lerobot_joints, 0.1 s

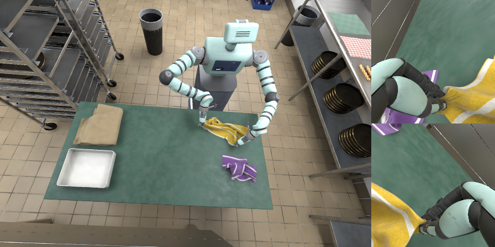R joints 96 66 -92 125 71 -91 132, 518 -181 74, 7 -1 -100, 97 -22 7, 0, tips 12 32 105, 18 43 106, 4 42 106. L joints 75 33 -46 63 97 -68 -4, 666 65 53, 4 -5 -100, -56 83 -7, 0, tips 12 -32 105, 18 -43 106, 5 -42 106. Torso joints 183. Base. Camera 1022 -376 1147, -43 7 -90, 2 100 7
{"right_j1.pos": 95.7, "right_j2.pos": 66.0, "right_j3.pos": -92.2, "right_j4.pos": 124.7, "right_j5.pos": 70.9, "right_j6.pos": -91.2, "right_j7.pos": 131.8, "right_grip.pos": 0, "right_thumb_x.pos": 12.3, "right_thumb_y.pos": 32.1, "right_thumb_z.pos": 105.5, "right_index_x.pos": 17.8, "right_index_y.pos": 43.0, "right_index_z.pos": 105.7, "right_middle_x.pos": 3.7, "right_middle_y.pos": 41.6, "right_middle_z.pos": 106.0, "left_j1.pos": 74.6, "left_j2.pos": 33.2, "left_j3.pos": -46.0, "left_j4.pos": 63.1, "left_j5.pos": 96.5, "left_j6.pos": -68.0, "left_j7.pos": -4.0, "left_grip.pos": 0, "left_thumb_x.pos": 12.5, "left_thumb_y.pos": -32.4, "left_thumb_z.pos": 104.6, "left_index_x.pos": 17.7, "left_index_y.pos": -42.9, "left_index_z.pos": 105.6, "left_middle_x.pos": 4.8, "left_middle_y.pos": -42.1, "left_middle_z.pos": 105.5, "t1.pos": 183.2, "forward.pos": 0.0, "left.pos": 0.0, "turn_left.pos": 0.0}

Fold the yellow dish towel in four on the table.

{"right_j1.pos": 98.1, "right_j2.pos": 69.6, "right_j3.pos": -92.4, "right_j4.pos": 126.5, "right_j5.pos": 72.9, "right_j6.pos": -89.0, "right_j7.pos": 127.8, "right_grip.pos": 0, "right_thumb_x.pos": 15.0, "right_thumb_y.pos": 55.9, "right_thumb_z.pos": 95.6, "right_index_x.pos": 16.2, "right_index_y.pos": 27.1, "right_index_z.pos": 98.1, "right_middle_x.pos": 4.0, "right_middle_y.pos": 33.9, "right_middle_z.pos": 101.6, "left_j1.pos": 75.4, "left_j2.pos": 36.6, "left_j3.pos": -47.2, "left_j4.pos": 70.3, "left_j5.pos": 93.6, "left_j6.pos": -68.9, "left_j7.pos": 8.1, "left_grip.pos": 0, "left_thumb_x.pos": 15.0, "left_thumb_y.pos": -53.3, "left_thumb_z.pos": 95.9, "left_index_x.pos": 16.2, "left_index_y.pos": -28.2, "left_index_z.pos": 98.8, "left_middle_x.pos": 4.4, "left_middle_y.pos": -35.6, "left_middle_z.pos": 102.1, "t1.pos": 183.9, "forward.pos": 0.0, "left.pos": -0.1, "turn_left.pos": 0.0}
